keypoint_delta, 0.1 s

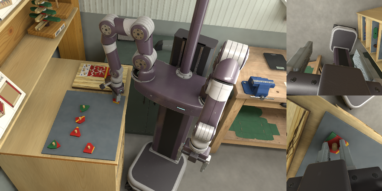R -86 1094 1022, 0 100 0, 60 1 -80, 25. L 264 892 490, 0 100 0, -89 0 45, 94. Base. Camera 1127, 5 72 69, 100 -7 0

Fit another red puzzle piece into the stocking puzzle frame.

R500500500515499480486499519 B500500500
